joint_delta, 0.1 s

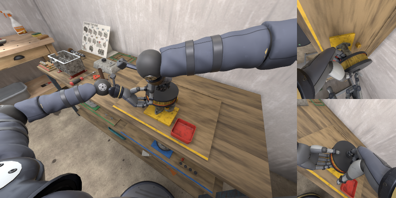R joints 119 4 -104 103 79 -83 108, 480 73 208, 1 0 -100, 99 -15 1, 67, tips 15 -9 124, 17 104 125, 6 44 75, -10 40 67, -22 39 60. L joints 55 64 -65 113 112 -35 135, 522 109 163, 33 -93 17, -6 16 98, 42, tips 15 -19 124, 21 -76 125, 4 -76 125, -13 -75 122, -28 -72 109. Torso joints 647. Base. Camera 129 20 539, 67 17 -72, 24 -97 0

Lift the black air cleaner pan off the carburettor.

R506513506542505490526499t500500500i499496501m500500500r500501499l500501500 L500500500501501501501485t500479495i500512498m500507498r501503499l501502500
